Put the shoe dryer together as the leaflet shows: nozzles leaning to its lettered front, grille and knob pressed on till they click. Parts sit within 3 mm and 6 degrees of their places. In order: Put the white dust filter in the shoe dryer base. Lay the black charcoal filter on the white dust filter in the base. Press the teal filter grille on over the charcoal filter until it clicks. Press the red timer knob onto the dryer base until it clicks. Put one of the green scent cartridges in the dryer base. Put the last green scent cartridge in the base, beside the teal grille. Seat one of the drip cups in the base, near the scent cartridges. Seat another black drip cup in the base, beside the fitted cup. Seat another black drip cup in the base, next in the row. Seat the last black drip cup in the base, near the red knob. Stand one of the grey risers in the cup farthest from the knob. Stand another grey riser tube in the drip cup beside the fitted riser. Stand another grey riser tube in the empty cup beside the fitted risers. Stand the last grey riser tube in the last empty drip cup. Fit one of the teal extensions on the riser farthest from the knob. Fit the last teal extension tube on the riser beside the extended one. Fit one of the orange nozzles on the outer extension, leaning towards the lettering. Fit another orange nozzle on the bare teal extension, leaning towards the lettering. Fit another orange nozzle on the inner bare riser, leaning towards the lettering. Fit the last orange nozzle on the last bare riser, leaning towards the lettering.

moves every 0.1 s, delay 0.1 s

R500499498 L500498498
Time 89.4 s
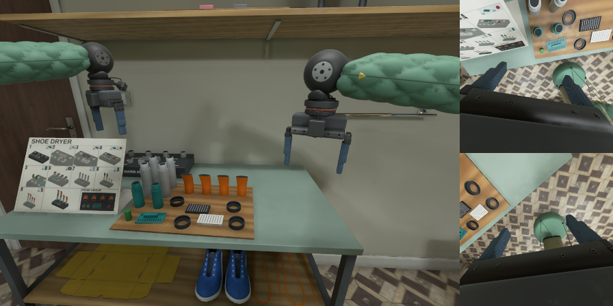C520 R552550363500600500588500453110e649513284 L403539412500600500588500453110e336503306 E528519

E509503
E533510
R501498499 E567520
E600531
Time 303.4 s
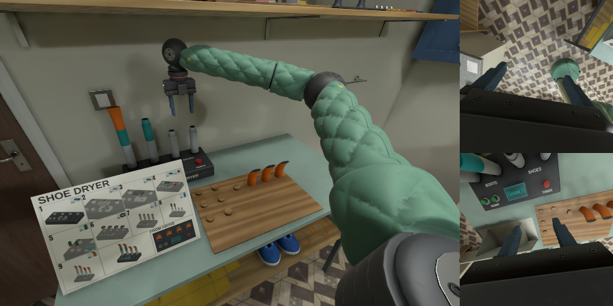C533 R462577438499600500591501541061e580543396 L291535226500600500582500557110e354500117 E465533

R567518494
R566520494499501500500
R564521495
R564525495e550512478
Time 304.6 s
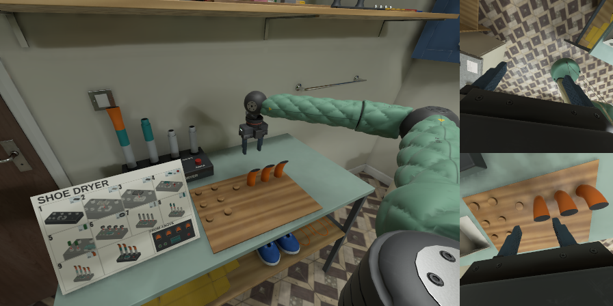C533 R528622433500600500592500539061e636559367 L290535226500600500582500557110e353500118 E465533

R506532499
R503523499e494501505
R501515499
R500506499500500500500
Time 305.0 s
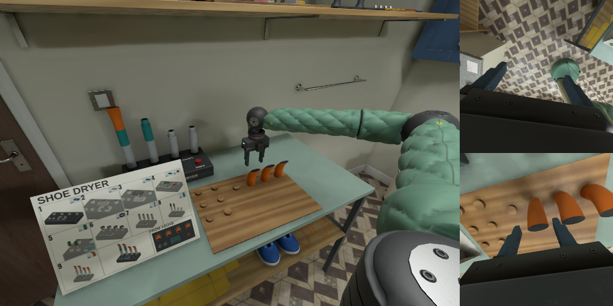C533 R529634432500600500592500539061e636560367 L290535226500600500582500557110e353500118 E465533

hold
hold
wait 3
R499499499
hold
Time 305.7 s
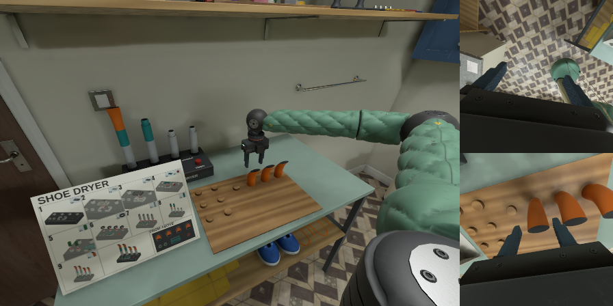C533 R529634432500600500592500539061e636561368 L290535226500600500582500557110e353500118 E465533

R499498499
R500498499
hold
R501499499
R502504499
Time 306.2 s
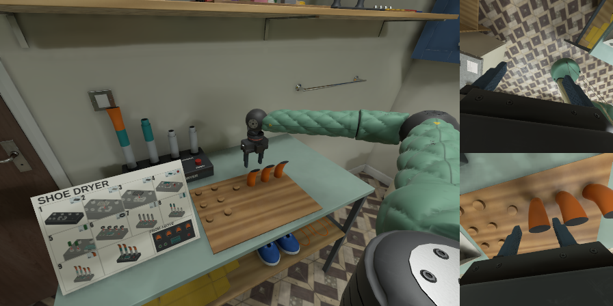C533 R528634432500600500592500539061e636561368 L290535226500600500582500557110e353500118 E465533

R502512500
R502523500
R502532500
R501535500
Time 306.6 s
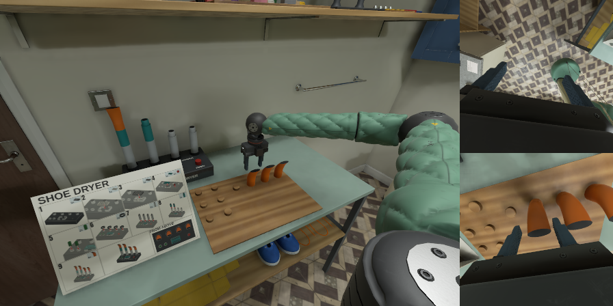C533 R529640432500600500592500539061e635562368 L290535226500600500582500557110e353500118 E465533

R501533500
R501527499
R501519499
R501514499
